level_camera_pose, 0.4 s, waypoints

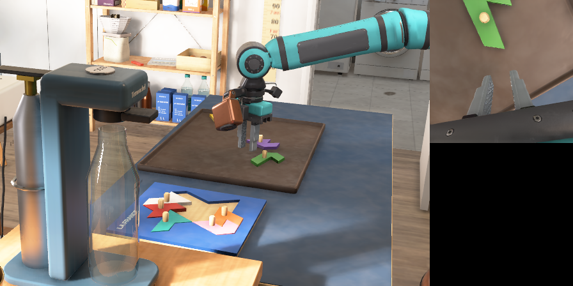R 108 559 1579, -1 100 -1, 75 0 -67, 27. Camera 633, 1 33 94, 100 -4 0
R527640645499600499575500433027

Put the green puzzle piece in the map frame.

R539643660500600499584500446027
